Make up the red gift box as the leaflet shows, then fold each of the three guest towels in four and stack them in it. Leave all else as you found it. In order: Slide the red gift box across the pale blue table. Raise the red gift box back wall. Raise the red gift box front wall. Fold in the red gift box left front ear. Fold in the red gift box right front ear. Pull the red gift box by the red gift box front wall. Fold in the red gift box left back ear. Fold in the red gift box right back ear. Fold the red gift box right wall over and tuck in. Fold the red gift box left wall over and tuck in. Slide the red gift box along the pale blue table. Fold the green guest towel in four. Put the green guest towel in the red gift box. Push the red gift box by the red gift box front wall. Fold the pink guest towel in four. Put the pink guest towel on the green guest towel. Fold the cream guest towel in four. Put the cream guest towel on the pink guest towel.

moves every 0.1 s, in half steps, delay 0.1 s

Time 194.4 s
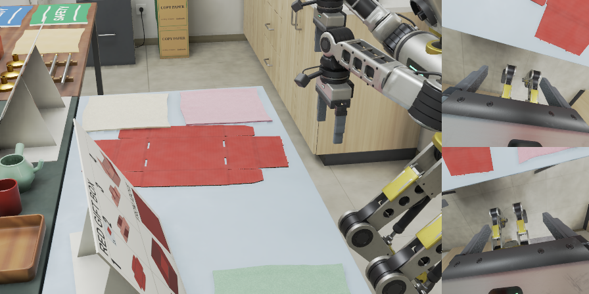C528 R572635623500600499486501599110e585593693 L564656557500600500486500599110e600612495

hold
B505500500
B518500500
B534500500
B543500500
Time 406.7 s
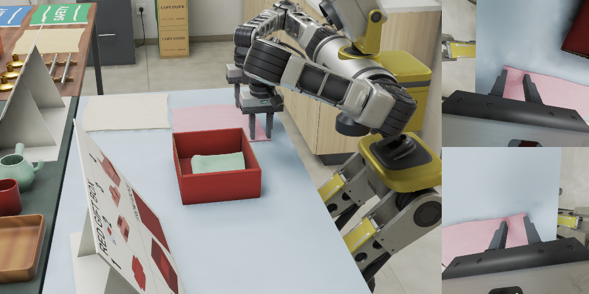C528 R520684655500600499599500514035e555631718 L528684603500600500401500485033e524604535

hold
R500504500
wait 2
R500504500500500500496 L500506500500500500497
hold
R500504500 L499504498
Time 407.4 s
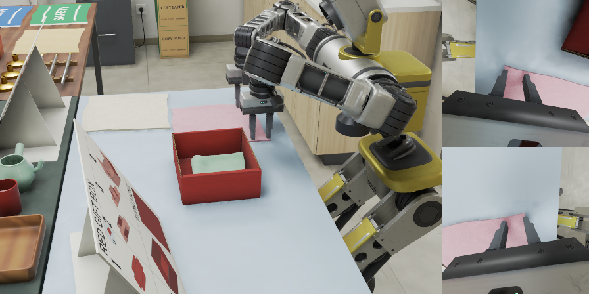C528 R520684655499600499599501514031e555631718 L528684603500600500401500485030e524604535

hold
R500504500500500497496 L499506498500500500496
hold
R500504500 L499506498499500498497
R500504500500500500500
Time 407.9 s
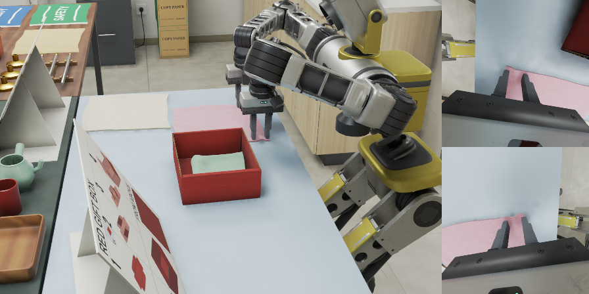C528 R520684655500600500599500514027e555631718 L527684603500600501401500485024e524604535

hold
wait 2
L500504500
L499504498500500500503
hold
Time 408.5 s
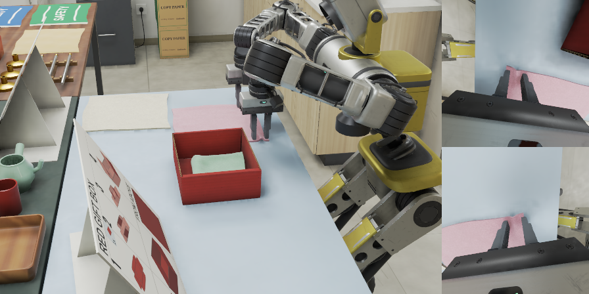C528 R520684655500600500599500514027e555631718 L527684603500600500401500485024e524604535

L499506498500500500497
hold
hold
hold
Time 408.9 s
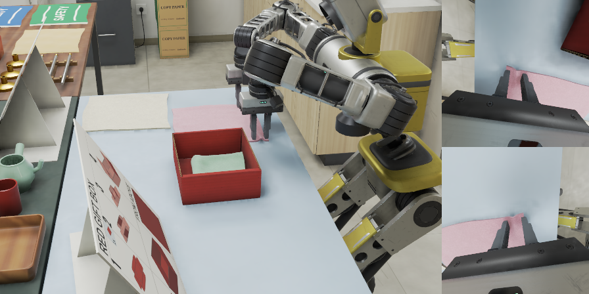C528 R520684655500600500599500514027e555631718 L527684603500600501401500485024e524604535

hold
L500504500
L500504500499500498503
hold
L500506500500500500497
hold
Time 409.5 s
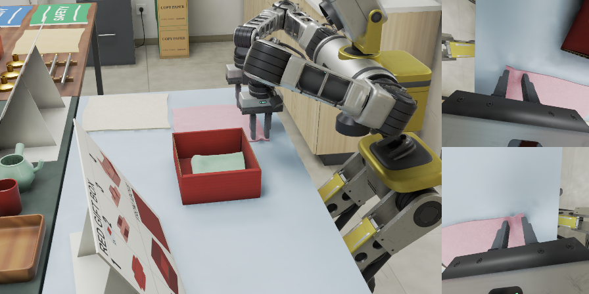C528 R520684655500600500599500514027e555631718 L527684603500600501401500485024e524605535

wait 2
R500506500
L500504497
R500504500 L500504497499500498503
hold
L500506500
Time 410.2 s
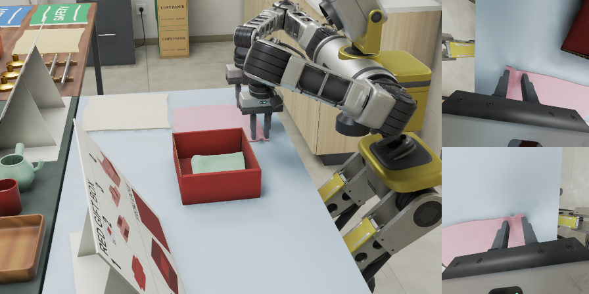C528 R520684655500600500599500514027e555631718 L527684603500600501401500485027e524605535

L500506500498500501497
hold
hold
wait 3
L500504500500502500503
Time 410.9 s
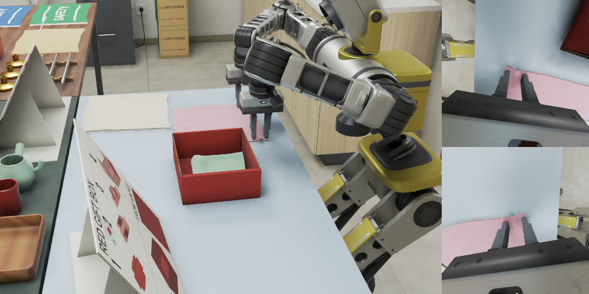C528 R520684655500600500599500514027e555631718 L527684603499600500401499485024e524604535

hold
L500506500499500498497
hold
hold
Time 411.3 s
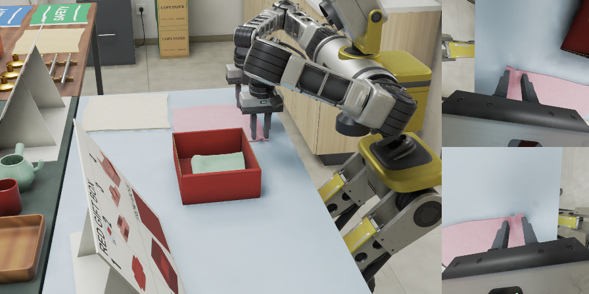C528 R520684655500600500599500514027e555631718 L527684603500600500401500485024e524604535

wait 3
L500504500502500499503
hold
L499506498500500500497
hold
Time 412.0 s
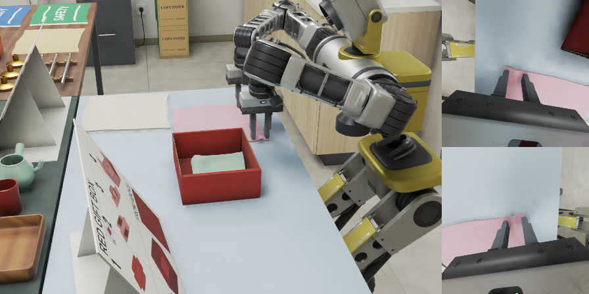C528 R520684655500600500599500514027e555631718 L527684603500600501401500485027e524605535

L502504499
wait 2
L500506500
L500506500499500498503
R500506500499500498495 L502506499499500498497
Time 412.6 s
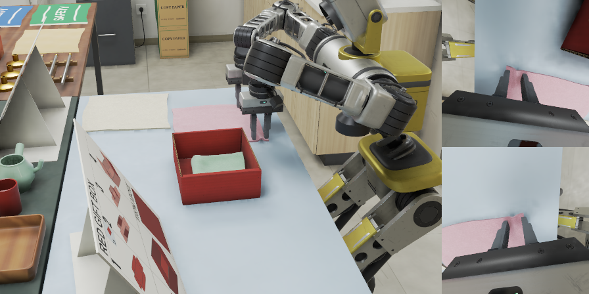C528 R520684655500600500599500514027e555631718 L527684603500600500401500485027e524604535

R498506501 L499504498
R498504501
L499506498500500500500
R500506500500500500496 L499506498500500500496
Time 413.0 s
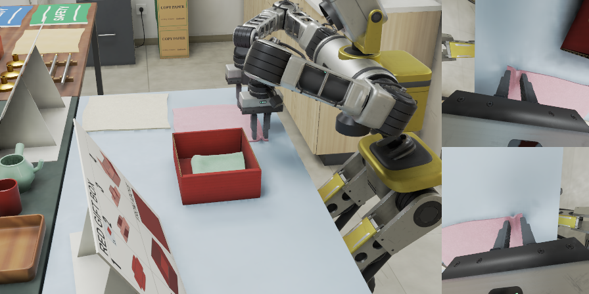C528 R520684655500600499599500515022e555631718 L527684603500600500401500485021e524605535

L499504498
R500504500
L499506498
hold
hold
R500506500
hold
hold
hold
hold
R500504500
hold
hold
hold
R500506500
hold
hold
R500504500
hold
hold
hold
R500506500
hold
hold
R500504500
hold
hold
hold
R500506500
hold
hold
R500504500
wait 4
R500506500
hold
hold
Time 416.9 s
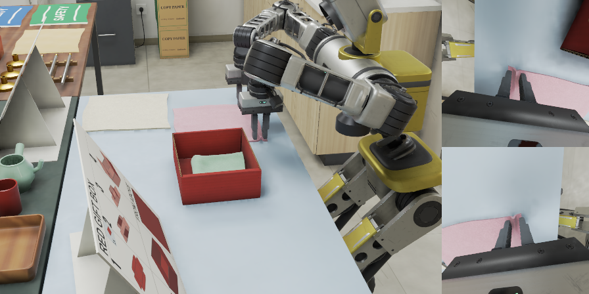C528 R519684655500600499599500515018e555631718 L527684603500600501401500485017e524605535

R500504500
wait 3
R500506500
hold
hold
R500504500
hold
hold
R500506500500500500496 L499506498500500500496
hold
R500504500502500499497 L499504498
L499506498
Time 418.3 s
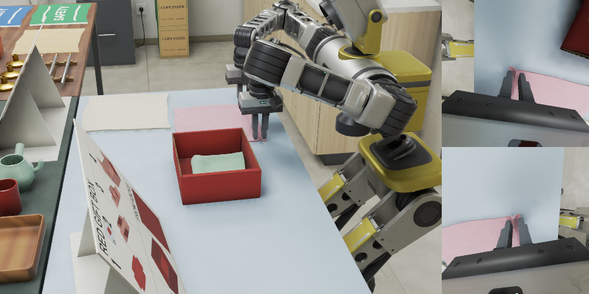C528 R519684655500600500599500515011e554631718 L527684603500600501401500485013e524605534

hold
R498506501499500498500
hold
R500504500
